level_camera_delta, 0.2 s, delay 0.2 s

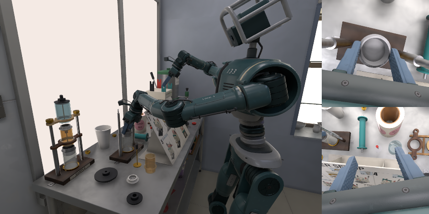R 24 146 1141, -57 82 5, 8 0 100, 66. L -183 366 896, -40 91 14, 35 1 94, 50. Base. Camera 508, 0 26 97, 100 0 0

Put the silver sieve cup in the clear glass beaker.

R500500500 L500515501500500500494 B500500500
